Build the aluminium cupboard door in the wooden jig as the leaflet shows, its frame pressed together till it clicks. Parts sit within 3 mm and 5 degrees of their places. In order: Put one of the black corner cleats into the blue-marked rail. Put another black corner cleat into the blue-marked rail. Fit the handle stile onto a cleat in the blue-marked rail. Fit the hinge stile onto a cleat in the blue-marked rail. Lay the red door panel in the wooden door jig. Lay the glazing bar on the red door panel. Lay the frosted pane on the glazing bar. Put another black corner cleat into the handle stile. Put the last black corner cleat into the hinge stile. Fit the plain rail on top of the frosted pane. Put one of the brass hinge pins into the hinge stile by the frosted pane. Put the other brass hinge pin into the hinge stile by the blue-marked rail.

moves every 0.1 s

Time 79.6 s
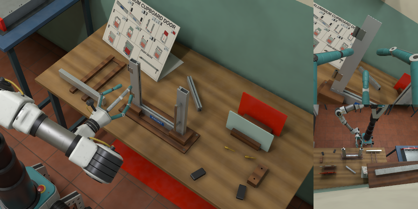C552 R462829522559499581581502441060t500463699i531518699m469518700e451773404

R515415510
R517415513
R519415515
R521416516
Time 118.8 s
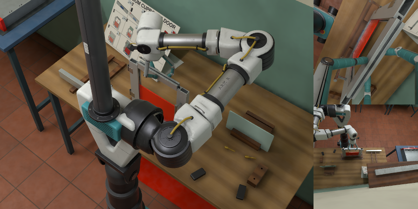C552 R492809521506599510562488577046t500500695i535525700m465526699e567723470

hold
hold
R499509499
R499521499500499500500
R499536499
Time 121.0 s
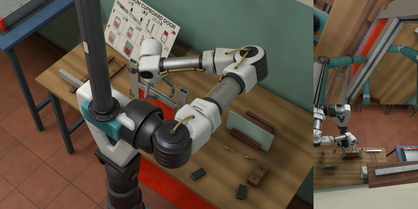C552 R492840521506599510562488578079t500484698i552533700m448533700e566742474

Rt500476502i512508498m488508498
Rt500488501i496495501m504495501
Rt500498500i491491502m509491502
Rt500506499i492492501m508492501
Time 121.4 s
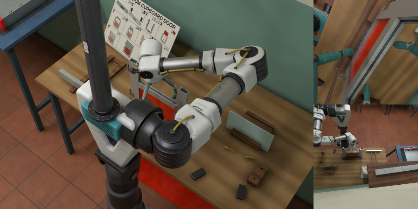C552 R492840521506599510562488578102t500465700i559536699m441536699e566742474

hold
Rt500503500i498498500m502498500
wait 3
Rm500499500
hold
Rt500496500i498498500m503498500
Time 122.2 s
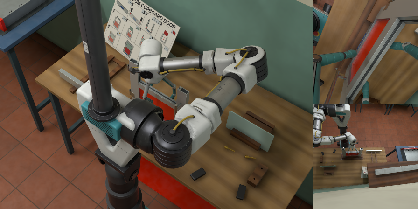C552 R492840521506599510562488578090t500471700i554532700m446531699e566742474

R499497499i493495500m508495500
R499493499t500497500i490494500m511494501
R499486500i490494500m511494501
R498480500i490494500m510494500
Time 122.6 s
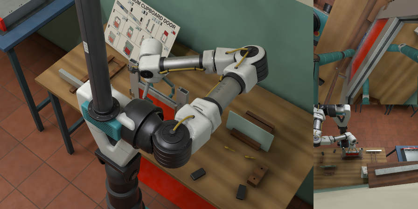C552 R492839520506599510562488578077t500467700i545526700m456526700e566741473

R498473500i490494500m510494500
R500467500i490494500m510494500e504477495
R509456504i490494500m510494500
R521448508t500513497i486492497m514492497
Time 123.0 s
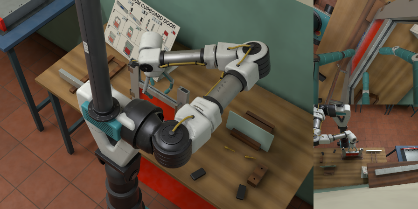C552 R492831521506599510562488578061t500467700i534520700m467519700e567735472

R534446513t500500499i499499500m501499500
R545450516t500502499i495497499m505497499
R553456517t500493501i503502501m496502501
R559461516t500497501
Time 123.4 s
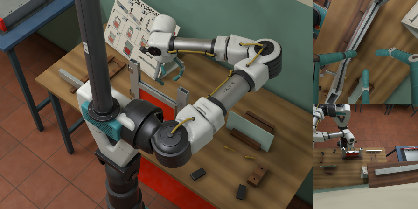C552 R505814525506599511562488578046t500471698i526515699m475515699e573727464

R563466514
R566471512e525488463
R568476510500500499500
R569481508501500498500
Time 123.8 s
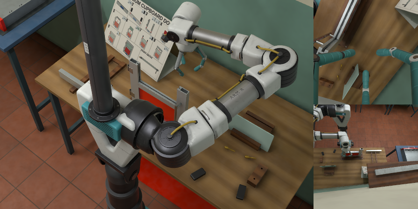C552 R525805529506599510562488578052t500468699i528516699m472516699e581723453

R571487504
R572492500502500498500
R572499496502501497500
R571505492503501497500e521509460
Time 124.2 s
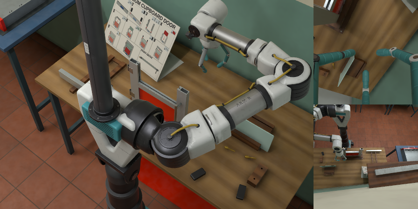C552 R548802529507599512562486578052t500468699i528516699m472516699e588724441

R569513488503501497500
R566520484503500497500
R562528480503500496500
R558534476504500496500
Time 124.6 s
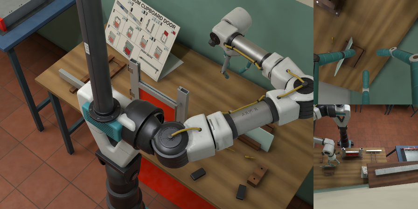C552 R566806525510598514562483577052t500468699i528516699m472516699e594728428

R552541472504500496500e515525455
R545547470504500496500e513525455
R538552468504500496500
R531556467504500496500
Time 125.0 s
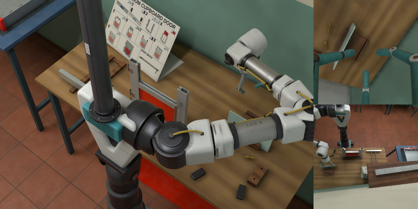C552 R583819517513597518561477576052t500468699i528516699m472516699e598736415

R525559467504500496500
R518561467
R511557471503500497500
R505550476e501523477
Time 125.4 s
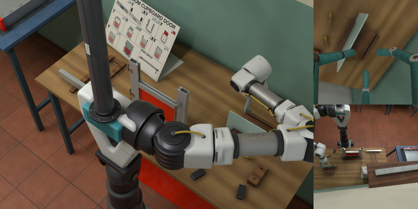C552 R592839506517596522560472575052t500468699i528516699m472516699e599746404

R501539483502500498500
R498528489
R498517494501500499500
R498508497
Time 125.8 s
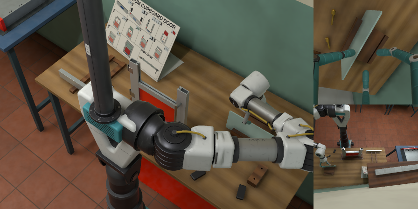C552 R592850502519595523559470575052t500468699i528516699m472516699e599751401

hold
hold
hold
R499510501
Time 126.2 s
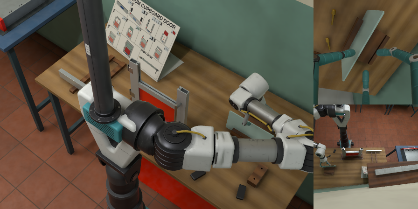C552 R592851501519595524559470575052t500468699i528516699m472516699e599751400

R499521501
R498530500
R497532499
R496529496e498513502
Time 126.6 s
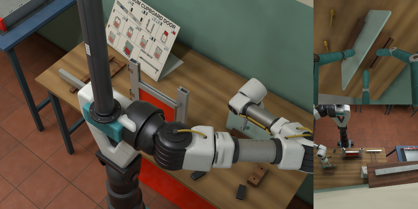C552 R592860501519595523560470575052t500468699i528516699m472516699e598755402

R494525493e498512500
R493519492e499507497
R493515492
R494509495
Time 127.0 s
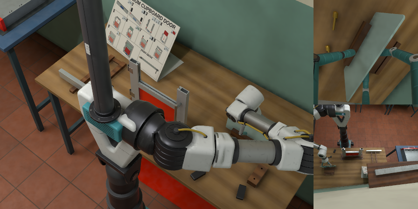C552 R590866499519595524559470575052t500468699i528516699m472516699e598758402

hold
hold
hold
hold
Rt500512500i493496500m507496500
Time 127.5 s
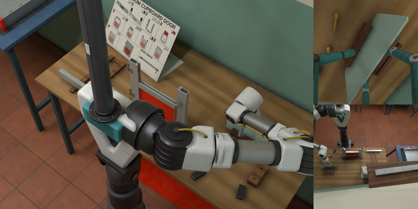C552 R590867499519595524559470575052t500468699i528516699m472516699e598759402

Rt500522498
Rt500526494
Rt500526493
Rt500523493
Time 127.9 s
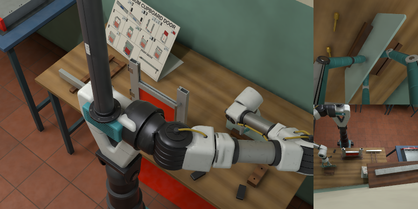C552 R590867499519595524559470575025t500493695i521512699m479512699e598759402

Rt500520494
Rt500521492i500497501m500497500
Rt500523490i499492501m501492500
Rt500525487i499487500m501487500
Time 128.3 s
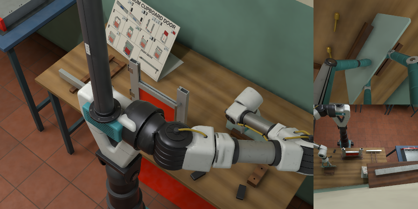C552 R590867499519595523559470575031t500508693i522518701m478518700e598759402

Rt500527483i498481498m502481498
Rt500528482i497476495m502475496
Ri496472493m504472494
hold
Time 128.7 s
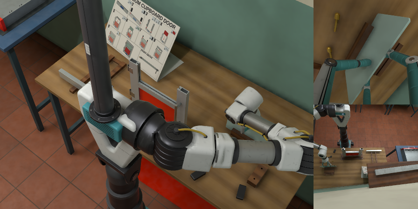C552 R590867499519595523559470575028t500507693i522515700m478516700e598759402

hold
R499498500t500518491i499494499m501494499
Rt500525486i498491498m502491498
R499496500t500527483i497488497m503487497
R499494500t500527482i496482496m503481495
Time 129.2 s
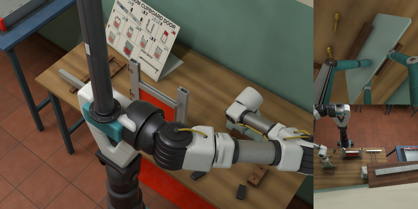C552 R590867499519595523560470575031t500509692i522518700m478518700e598759402

R500488501t500527482i496477495m504476494
R500482501t500527482i495472494m504472494
R500474501
R500465502
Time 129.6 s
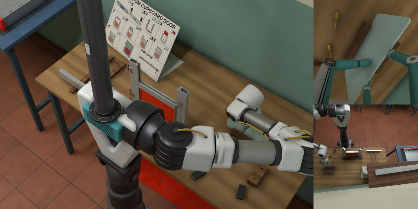C552 R590864499519595523559470575029t500508691i522516699m478516699e598757401

R498454503
R497442506e502475495
R493433510e502471497
R491428515501500499500e501469504
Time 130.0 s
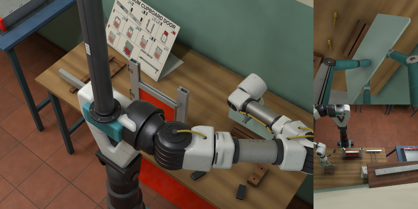C552 R590848501519595524559469574028t500508691i522516699m478516699e599750399

R488427518e501469509
R485428522e500467513
R483430524
R481430527
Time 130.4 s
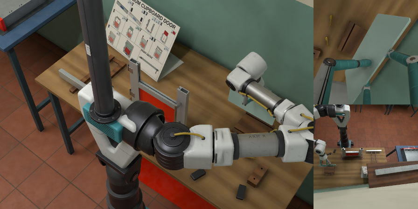C552 R587826507520595525559468574028t500508691i522516699m478516699e599740403

R479432530500500500500
R477434533501500500500
R476436536e491469534
R474439538501500499500e488467538
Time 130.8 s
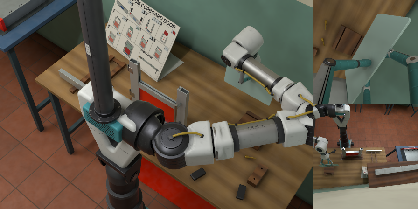C552 R582808516520595525559468574028t500508691i522516699m478516699e597731413

R471442541
R469445544501499499500
R467449548
R466453550
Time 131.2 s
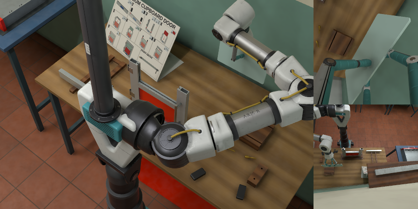C552 R574791529520594526559467574028t500508691i522516699m478516699e592722427

R464459553501500499500e472478552
R462465555e468480554
R462472554502500499500e467484551
R465480550e468489547
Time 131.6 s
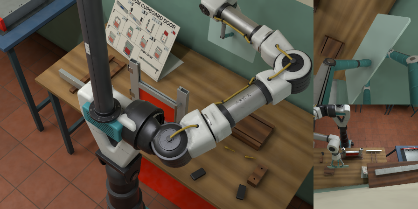C552 R563778548521594527558466574028t500508691i522516699m478516699e583715444

R471488541
R478493531
R485496519
R491498510
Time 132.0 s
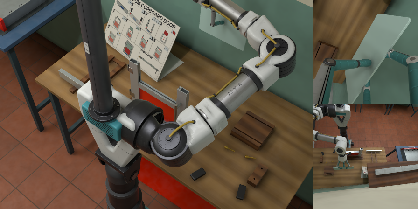C552 R556775558521594527558466574028t500508691i522516699m478516699e576713455

hold
hold
hold
hold
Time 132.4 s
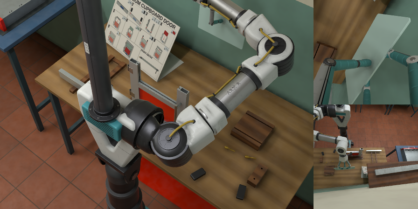C552 R555775560521594528558465573028t500508691i522516699m478516699e575713456

B494500500
B484502500
R497497498500500500500 B471505500
B460507500
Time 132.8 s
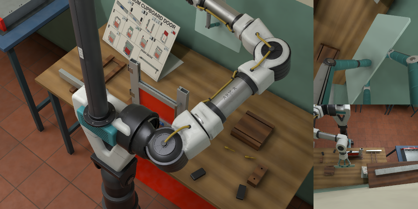C552 R551776556521594528558465573028t500508691i522516699m478516699e571713451

B450509500
B443510500
B437511500
B433511500
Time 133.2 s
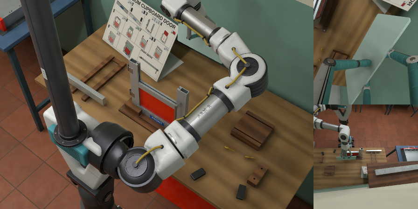C552 R533775541521594528558466574028t500508691i522516699m478516699e554713436

B432511500
B434511500
B437510501
B443509501
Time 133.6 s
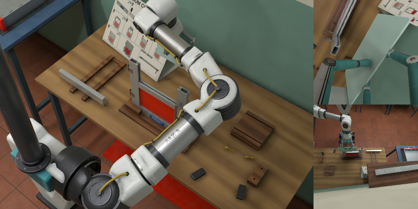C552 R510775520521594528558465574028t500508691i522516699m478516699e533713417

B450508500
B460507500
B471505500
B483503500
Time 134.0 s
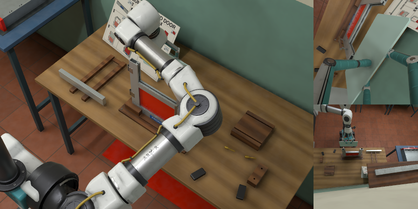C552 R498775509521594528558465574028t500508691i522516699m478516699e520713405

hold
hold
hold
hold
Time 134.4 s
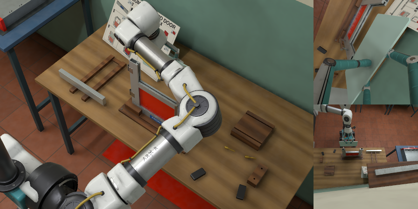C552 R499775509521594528558466574028t500508691i522516699m478516699e519714404

hold
hold
hold
hold
hold
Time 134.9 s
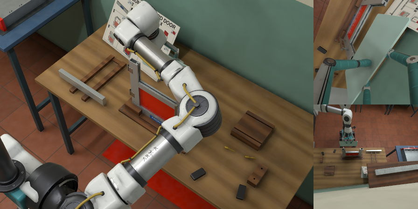C552 R498775509521594528558465574028t500508691i522516699m478516699e519713404

R494499506
R491501515
R486506525
R484512532
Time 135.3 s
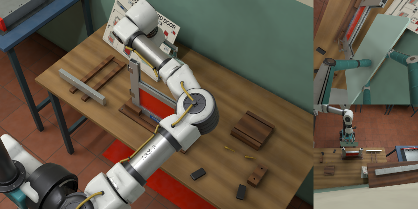C552 R497776512521594528558466574028t500508691i522516699m478516699e517714408

R485518530500501499500
R489521524
R493519515
R497515508500500500500
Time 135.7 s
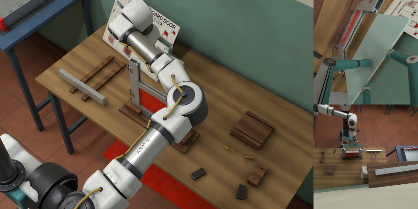C552 R494781520521594527559466573028t500508691i522516699m478516699e511718415

hold
R498504501
hold
hold
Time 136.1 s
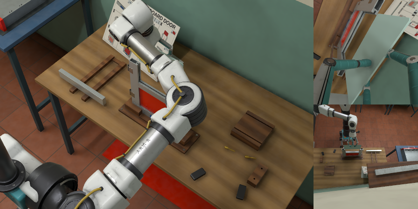C552 R494784522521594527559466573028t500508691i522516699m478516699e511719416

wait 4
R498498499
hold
hold
R495501498
R493503497
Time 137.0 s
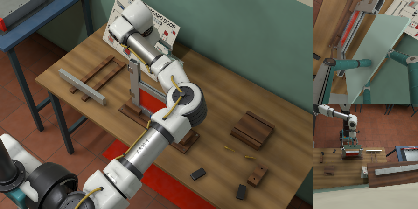C552 R493785521521594527559466573028t500508691i522516699m478516699e511719416

R492504497
R495503498
hold
R498500499
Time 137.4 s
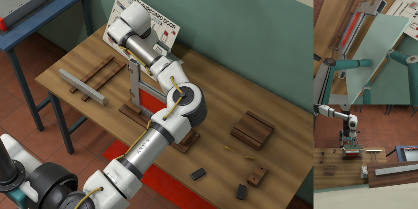C552 R492786521521594527559466573028t500508691i522516699m478516699e511720416

hold
hold
R498500499e499499501
R499501500500500499500e498497501
R499502500e498499502
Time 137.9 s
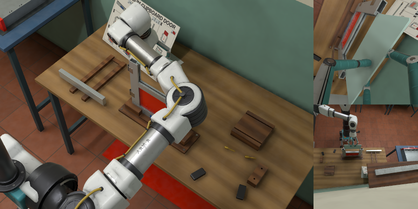C552 R492786521521594527559466573028t500508691i522516699m478516699e511720416

R498503500
R498504499
R498504499
R498504499
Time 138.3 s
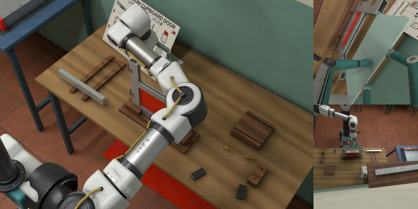C552 R492788521522594527558466574028t500508691i522516699m478516699e511720416

R498504500
R498503500
hold
hold
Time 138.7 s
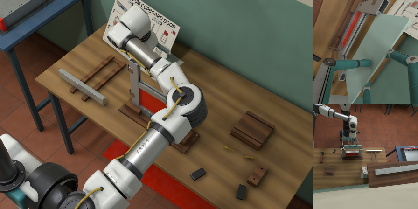C552 R492789521522594527558466574028t500508691i522516699m478516699e511721416

hold
R498508499
R498519499
R499532499499501500500
R499540500
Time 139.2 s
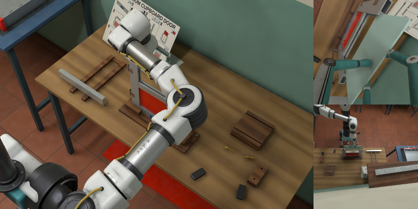C552 R492794521522594527559466573028t500508691i522516699m478516699e512723417

R499545500e502523504
R498545500500500500500e503522502
R498539499
R498531499
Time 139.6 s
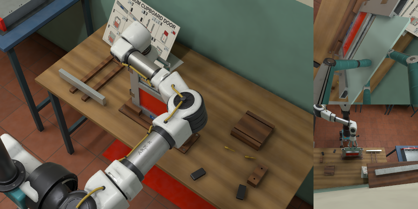C552 R492808521522594526559466573028t500508691i522516699m478516699e512730418

R498522499
R498515499
R498511499
R498508499
